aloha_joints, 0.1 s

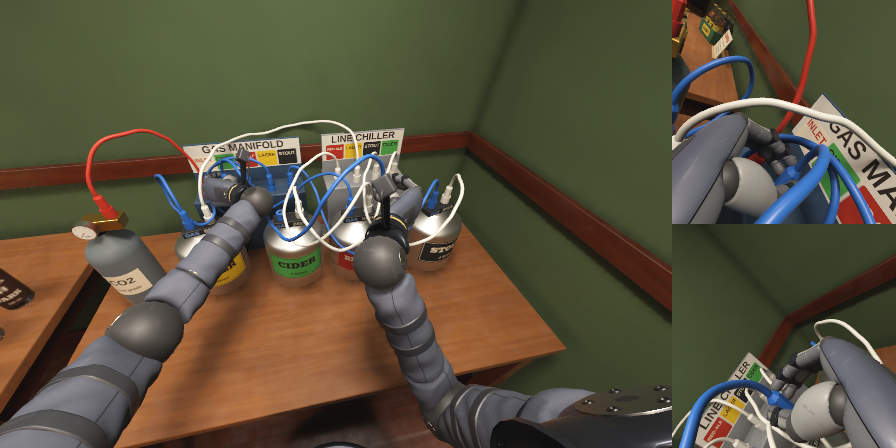R joints 16 3 -22 136 -52 -86 112, 525 -235 394, 98 5 -17, 5 -100 3, 12, tips 15 33 125, 24 60 125, 7 60 125, -10 43 56, -22 42 51. L joints 60 -1 -50 50 -34 -73 156, 816 119 290, 95 -6 -30, -8 -100 -5, 11, tips 16 -34 124, 23 -61 125, 6 -60 125, -10 -43 56, -22 -42 51. Torso joints 704. Base. Camera 130 -23 682, 71 -20 -68, -27 -96 0
[1.045, -0.020, -0.866, 0.870, -0.596, -1.273, 2.724, 0.12, 0.016, -0.034, 0.124, 0.023, -0.061, 0.125, 0.006, -0.060, 0.125, -0.010, -0.043, 0.056, -0.022, -0.042, 0.051, 0.279, 0.058, -0.383, 2.382, -0.909, -1.495, 1.947, 0.13, 0.015, 0.033, 0.125, 0.024, 0.060, 0.125, 0.007, 0.060, 0.125, -0.010, 0.043, 0.056, -0.022, 0.042, 0.051, 0.704, 0.000, 0.000, 0.000]

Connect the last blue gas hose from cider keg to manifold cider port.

[1.041, -0.017, -0.891, 0.867, -0.642, -1.274, 2.751, 0.00, 0.017, -0.056, 0.116, 0.022, -0.051, 0.121, 0.006, -0.049, 0.120, -0.010, -0.043, 0.056, -0.021, -0.042, 0.051, 0.280, 0.057, -0.383, 2.382, -0.908, -1.496, 1.947, 0.00, 0.017, 0.048, 0.120, 0.022, 0.053, 0.123, 0.006, 0.052, 0.121, -0.011, 0.043, 0.056, -0.021, 0.042, 0.051, 0.704, 0.000, 0.000, 0.000]
